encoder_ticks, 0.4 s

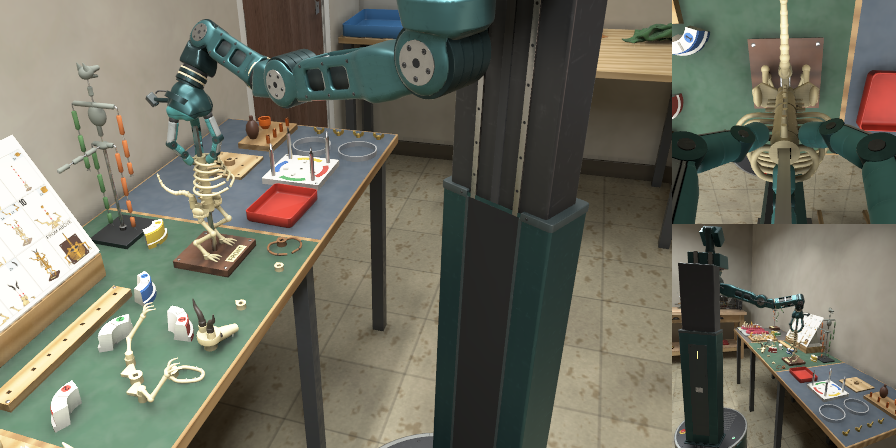R joints 87 67 37 40 -99 104, 184 -583 1036, 0 4 -100, -100 2 0, 30, tips 0 -22 151, 19 11 151, -22 13 152. Torso joints 704. Base. Camera 760 601 1592, -54 -68 -50, -77 64 -4
3034,2813,2463,2508,917,3226,30,0,-22,151,19,11,151,-22,13,152,704,0,0,2048

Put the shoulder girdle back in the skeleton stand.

3034,2814,2470,2509,912,3230,37,0,-27,152,24,14,152,-23,13,152,704,0,0,2048
